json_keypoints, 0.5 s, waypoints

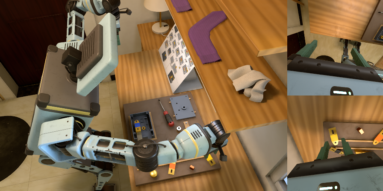R 682 -312 91, -1 0 -100, -95 -31 1, 40. L 317 364 324, 0 0 -100, 0 -100 0, 110. Base. Camera 383 -764 1152, 2 63 -78, 99 -13 -7
{"right": {"points": [682.5, -312.0, 211.1, 710.1, -302.7, 90.9, 653.0, -321.3, 91.3]}, "left": {"points": [316.7, 364.5, 444.2, 316.7, 299.5, 324.2, 316.8, 429.5, 324.2]}, "base": [0.0, 0.0, 0.000]}

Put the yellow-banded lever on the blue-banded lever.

{"right": {"points": [688.3, -317.0, 209.4, 715.3, -303.9, 89.4, 658.2, -322.6, 89.6]}, "left": {"points": [316.5, 364.5, 444.3, 316.5, 299.4, 324.3, 316.6, 429.4, 324.2]}}
